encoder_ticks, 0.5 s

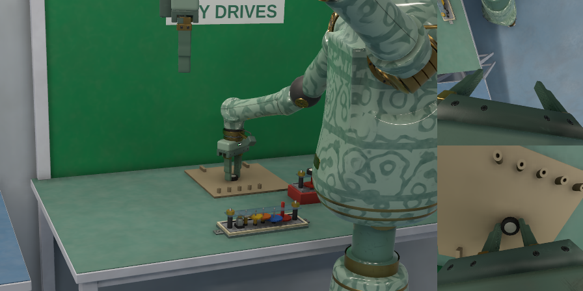R joints 13 45 12 42 67 -87 24, 290 -656 824, -1 0 -100, 65 76 0, 37. L joints 136 42 -115 94 160 -115 84, 444 241 1337, 0 0 -100, 0 100 0, 110. Torso joints 467. Base. Camera 435 1553 1550, -4 -96 -27, -100 4 3
2196,2558,2189,2522,2810,1062,2325,37,3591,2522,735,3112,3864,738,3005,110,467,0,0,2048

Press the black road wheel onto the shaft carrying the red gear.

1944,2551,2270,2927,2923,903,2453,0,3590,2521,735,3111,3864,738,3005,110,467,0,0,2048
